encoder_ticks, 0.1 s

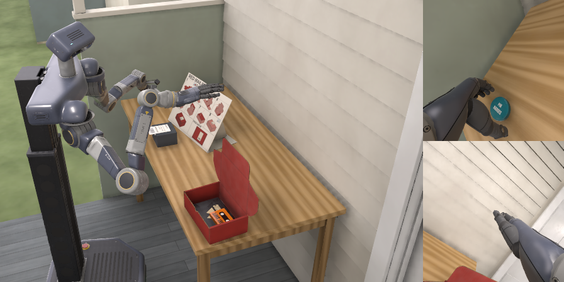R joints 44 74 -40 112 45 -76 28, 557 -167 1262, 62 17 -76, 74 20 65, 30, tips 55 104 74, 27 144 97, 4 154 102, -18 145 98, -39 121 87. L joints 82 51 -34 45 13 -56 22, 304 793 823, 0 0 -100, -23 -97 0, 84, tips 15 3 124, 21 -96 126, 4 -96 126, -13 -97 122, -28 -96 107. Torso joints 590. Base. Camera 410 -1743 2085, 9 85 -52, 99 -11 0
2545,2889,1590,3327,2557,1183,2367,30,55,104,74,27,144,97,4,154,102,-18,145,98,-39,121,87,2983,2632,1658,2558,2197,1412,2296,84,15,3,124,21,-96,126,4,-96,126,-13,-97,122,-28,-96,107,590,0,0,2048

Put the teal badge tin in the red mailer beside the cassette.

2545,2889,1589,3327,2557,1184,2366,30,55,104,74,27,143,96,4,153,102,-17,144,97,-40,123,84,2980,2626,1660,2534,2194,1441,2294,84,15,3,124,21,-96,126,4,-96,126,-13,-96,122,-28,-98,106,590,0,0,2048
